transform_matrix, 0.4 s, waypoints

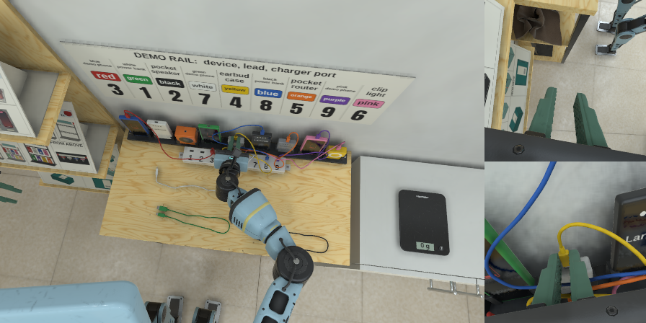R 739 -174 90, 91 0 -41, 0 -100 0, 11. L 443 480 168, -6 -41 -91, -99 12 1, 22. Base. Camera 343 -249 1123, 30 4 -95, 12 -99 0
right matrix: 0.406 -0.001 0.914 0.739 -0.001 -1.000 -0.001 -0.174 0.914 -0.001 -0.406 0.090; gripper: 0.011
left matrix: -0.100 -0.993 -0.059 0.443 -0.904 0.115 -0.412 0.480 0.416 0.012 -0.909 0.168; gripper: 0.022
base: 0.000 0.000 0.000

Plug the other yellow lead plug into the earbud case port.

right matrix: 0.411 -0.002 0.912 0.739 -0.001 -1.000 -0.002 -0.174 0.912 0.000 -0.411 0.080; gripper: 0.000
left matrix: -0.100 -0.993 -0.059 0.444 -0.904 0.115 -0.412 0.480 0.416 0.012 -0.909 0.168
